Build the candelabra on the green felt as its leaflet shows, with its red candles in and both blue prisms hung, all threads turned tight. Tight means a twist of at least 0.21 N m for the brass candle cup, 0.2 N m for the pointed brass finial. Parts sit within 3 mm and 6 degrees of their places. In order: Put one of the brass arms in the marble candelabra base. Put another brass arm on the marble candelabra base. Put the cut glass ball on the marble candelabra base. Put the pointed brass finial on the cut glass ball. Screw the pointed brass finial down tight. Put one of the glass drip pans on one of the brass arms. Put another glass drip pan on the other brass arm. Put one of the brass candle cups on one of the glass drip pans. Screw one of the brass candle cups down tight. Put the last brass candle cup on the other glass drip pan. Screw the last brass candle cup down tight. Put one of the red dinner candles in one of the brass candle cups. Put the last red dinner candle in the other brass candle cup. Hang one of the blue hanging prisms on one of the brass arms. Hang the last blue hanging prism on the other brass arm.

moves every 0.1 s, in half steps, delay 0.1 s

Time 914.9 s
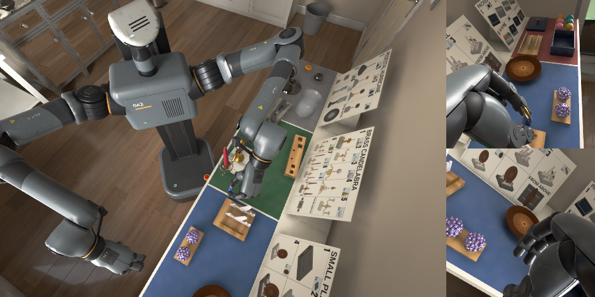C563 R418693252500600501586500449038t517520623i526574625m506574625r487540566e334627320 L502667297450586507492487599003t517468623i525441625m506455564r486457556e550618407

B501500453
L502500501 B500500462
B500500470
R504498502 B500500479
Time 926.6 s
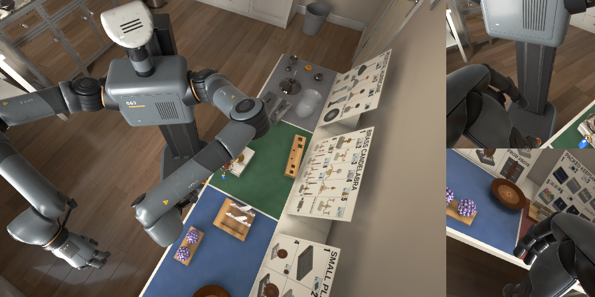C563 R393693255500600501576500435038t517520623i526574625m506574625r487540566e319627338 L466677304541584534570494429024t517481623i526426625m506457575r487460567e513616333

done
